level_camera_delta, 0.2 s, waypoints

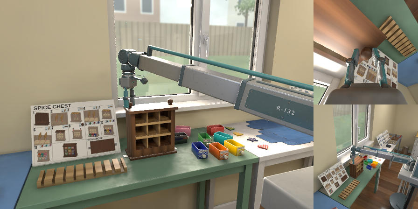R -136 240 1043, 0 100 0, -48 0 -88, 36. Base. Camera 1318, 0 23 97, 100 0 0

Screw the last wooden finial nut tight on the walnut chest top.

R500500500500421499500 B500500500
